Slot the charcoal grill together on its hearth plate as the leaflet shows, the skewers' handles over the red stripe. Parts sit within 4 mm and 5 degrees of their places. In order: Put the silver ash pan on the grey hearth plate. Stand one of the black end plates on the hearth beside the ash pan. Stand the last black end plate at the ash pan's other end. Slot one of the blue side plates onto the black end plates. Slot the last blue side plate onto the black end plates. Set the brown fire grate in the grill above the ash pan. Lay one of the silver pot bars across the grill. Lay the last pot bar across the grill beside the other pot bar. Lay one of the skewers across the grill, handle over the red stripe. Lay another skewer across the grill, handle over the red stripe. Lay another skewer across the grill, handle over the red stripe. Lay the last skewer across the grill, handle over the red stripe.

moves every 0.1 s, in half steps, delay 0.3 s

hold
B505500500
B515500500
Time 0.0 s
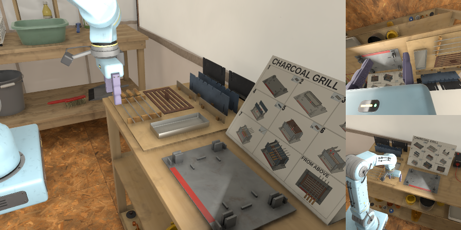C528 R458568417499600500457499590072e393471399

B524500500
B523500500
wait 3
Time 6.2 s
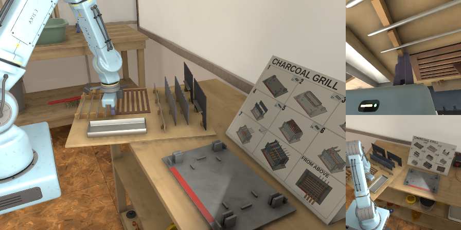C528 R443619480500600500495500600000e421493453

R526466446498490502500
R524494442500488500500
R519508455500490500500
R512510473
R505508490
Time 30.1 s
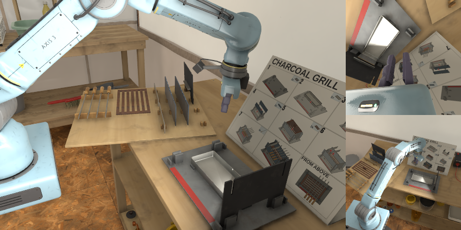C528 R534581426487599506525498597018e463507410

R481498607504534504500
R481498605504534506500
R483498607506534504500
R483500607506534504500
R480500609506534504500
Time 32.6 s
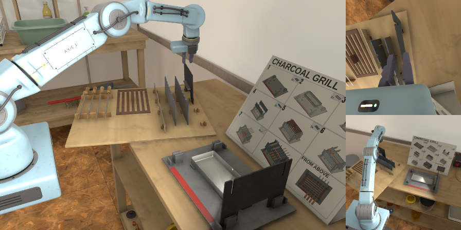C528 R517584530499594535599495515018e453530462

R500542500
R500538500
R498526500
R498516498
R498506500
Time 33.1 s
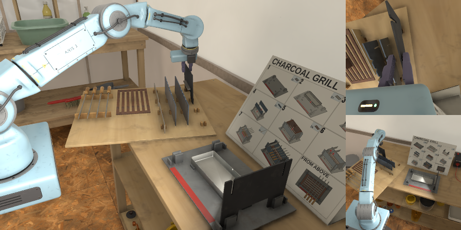C528 R516594531500594535599494515018e453532463

hold
hold
R500500500500500500482
hold
hold
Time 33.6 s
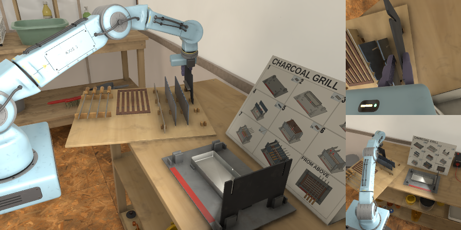C528 R516596531500594535599494515018e453532463

hold
hold
hold
R500494500
R500484498
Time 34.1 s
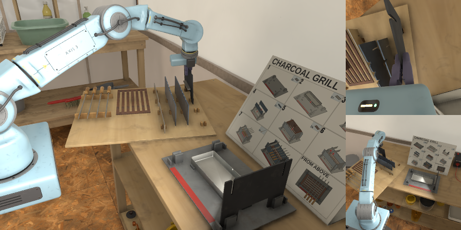C528 R516596531500594535599495515002e453532463

R500462496500498500500
R501434490500496500500
R500422472500488500500
R500430446500474500500
R501442430500466500500
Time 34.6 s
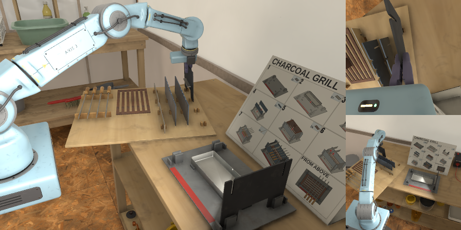C528 R516589530499594535599495516002e453530462

R501450424500464502500
R497460422500462502500
R498474420500462502500
R499486422500462502500
R499492422498460502500
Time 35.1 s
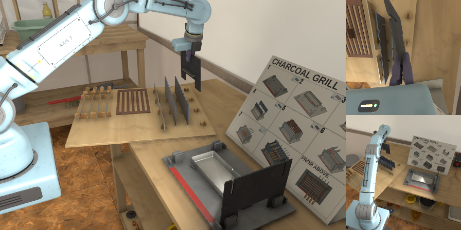C528 R516574512488594533589495545002e454517450

R499496422498462500500
R500498420500462500500
R502498420500462502500
R502498420498462502500
R499498422498462502500
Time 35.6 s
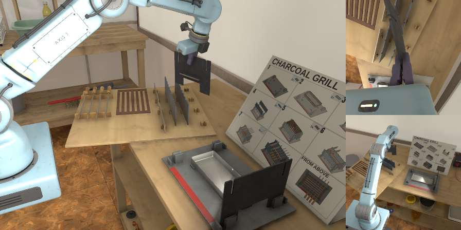C528 R515573491477594527568496573002e457511438

R499498422498462500500
R501498422500464500500
R502496420500464502500
R504500420498462502500e509494459
R503504422498462500500
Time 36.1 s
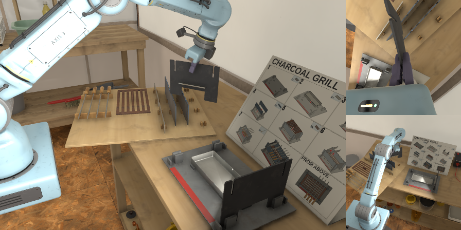C528 R516573470469594516539497592002e459508428

R501506422498462500500
R501510422498464500500
R503514422498464500500
R504516420498462500500
R502514420498462500500
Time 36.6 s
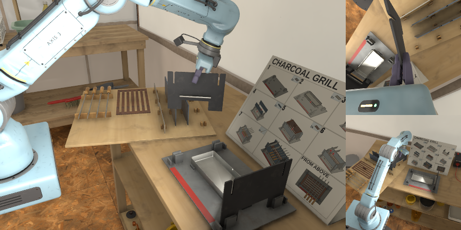C528 R516575448465594503504498600002e460506418

R503514422500464500500
R503516426500464500500
R505520432498468500500
R502522446498476498500
R502522466500486498500
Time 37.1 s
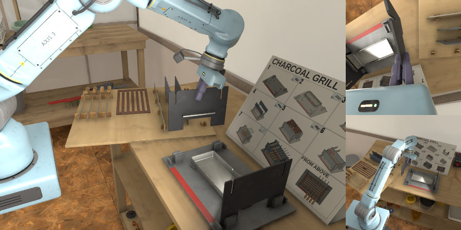C528 R517580427467594491469498595002e460504410

R501516486500492500500
hold
hold
R498496500
hold
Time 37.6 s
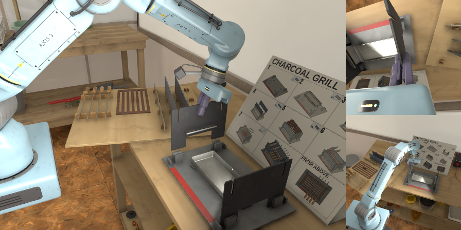C528 R517585419469594486457499590002e461504407

hold
R502504500
R502510500
R500516500
R498516500
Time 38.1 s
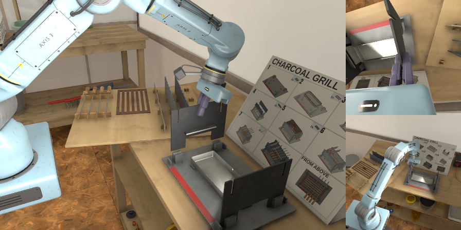C528 R517586419469594486457499590002e461504407

R500520500
R500522500
R500524500
R500524500
R500518500
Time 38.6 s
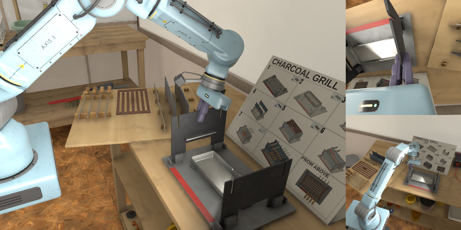C528 R517592419469594486457499590002e463507407

R500510500
R500502500
hold
hold
R500502500500500500512
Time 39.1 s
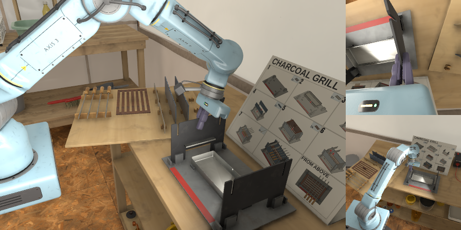C528 R517596419469594486457499590002e465508407

hold
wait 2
R498490502
R498474502
R497450510500498498500
R495430520500492498500
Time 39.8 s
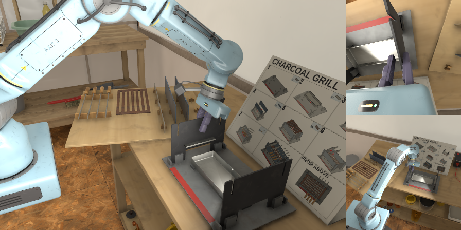C528 R517596419469594486457499590018e464508407

R489436539502482496500
R484472559504472494500
R479502573505466492500
R476510579505464492500
R479510577507464492500
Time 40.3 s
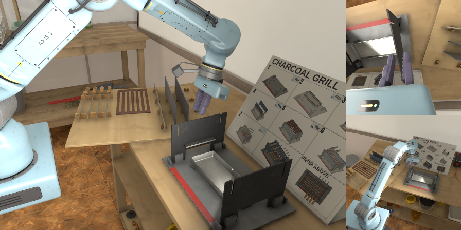C528 R515583425473595484449499586018e458501411

R479512577508464495500
R478512579508464495500e493498520
R478510579508466495500
R479510577508466495500
R479510577508464495500
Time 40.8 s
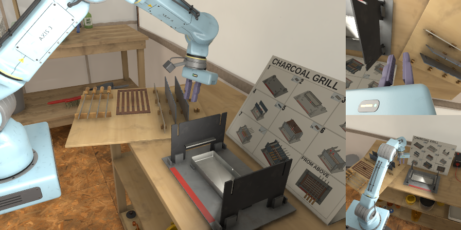C528 R509586448486597483421499561018e454499418

R478512579510464495500
R478512581510464497500
R476512581510466497500
R476510579510464497500
R479510577510464499500
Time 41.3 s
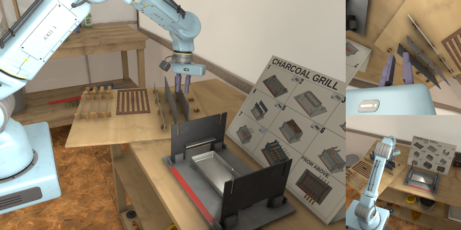C528 R504588467495599487406499535018e453501425

R478510581510466499500
R479514575508468499500
R479514569508468501500
R484518555508474501500
R490520535506484500500
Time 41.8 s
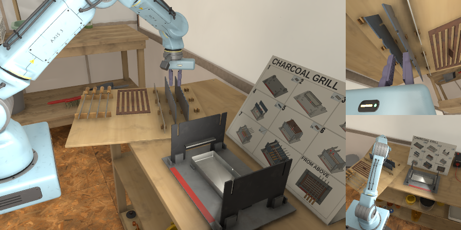C528 R498591489499600495400500502018e454505434

R495516518
hold
R500502500500500500500
R500500498
hold
